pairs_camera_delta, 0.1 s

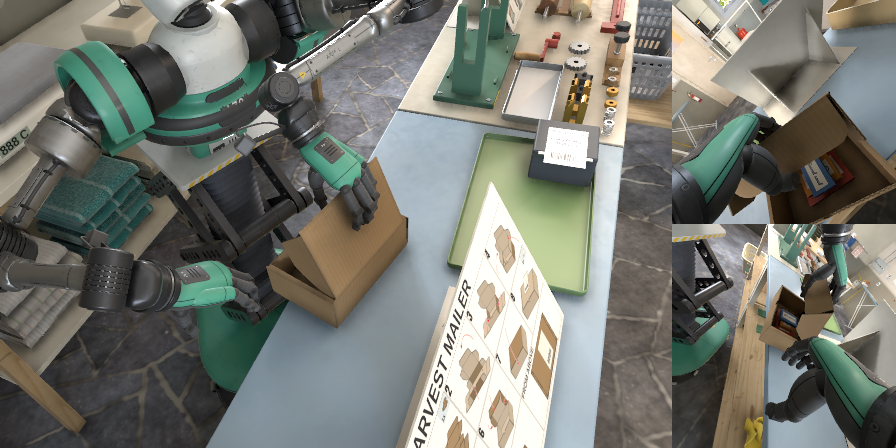R -180 134 806, 8 68 73, 74 -53 41, 70, tips 15 4 124, 21 90 125, 4 89 125, -13 90 122, -28 92 108. L 8 -17 890, 13 70 70, -78 -37 51, 55, tips 15 -13 124, 21 -83 125, 4 -83 125, -13 -82 121, -28 -80 109. Base. Camera 784, -9 -68 -73

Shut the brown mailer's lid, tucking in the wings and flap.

R: position x=+0 y=+0 z=+0 grip=-8 thumb thumb_x=+0 thumb_y=+7 thumb_z=+0 index index_x=+0 index_y=-5 index_z=+0 middle middle_x=+0 middle_y=-6 middle_z=+0 ring ring_x=+0 ring_y=-5 ring_z=+0 little little_x=+0 little_y=-5 little_z=+1 | L: position x=+0 y=+1 z=+1 rotation rx=+0.5 ry=-0.3 rz=+0.3 grip=-13 thumb thumb_x=+0 thumb_y=-1 thumb_z=+0 index index_x=+0 index_y=+2 index_z=+0 middle middle_x=+0 middle_y=+1 middle_z=+0 ring ring_x=+0 ring_y=+1 ring_z=+0 little little_x=+0 little_y=+0 little_z=+0 | base forward=+0 left=+0 turn_left=+0.0
